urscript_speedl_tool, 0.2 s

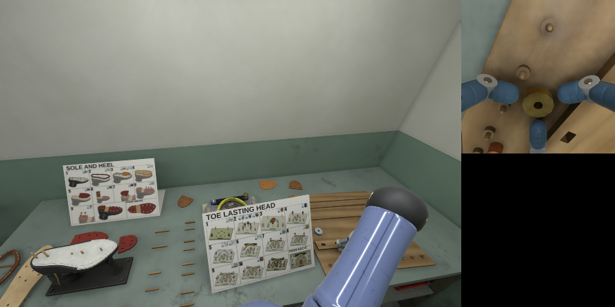R 511 790 409, -1 100 0, -8 0 100, 42, tips 0 -29 132, 25 14 133, -25 15 133. Base. Camera 807, 0 56 83, 100 0 0

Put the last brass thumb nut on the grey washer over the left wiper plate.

speedl(in_tool([0.000, 0.000, 0.005, 0.00, 0.00, 0.00]), a=5)
rq_move(180)
set_thumb([0.000, 0.000, 0.000])
set_index([0.000, 0.000, 0.000])
set_middle([0.000, 0.000, 0.000])
set_base([0.000, 0.000, 0.00])
